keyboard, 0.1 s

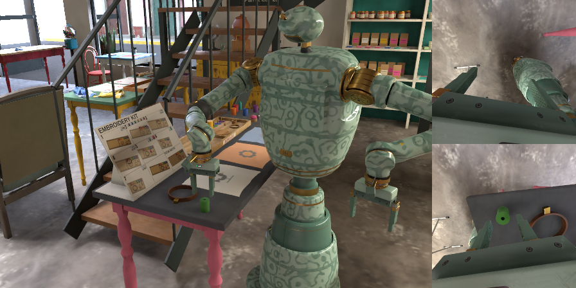R -55 603 1166, 1 100 0, -94 0 33, 52. L 467 629 1011, 0 100 0, -70 0 71, 110. Base. Camera 1520, -1 35 94, 100 2 0

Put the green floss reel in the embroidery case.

R> d1 f4
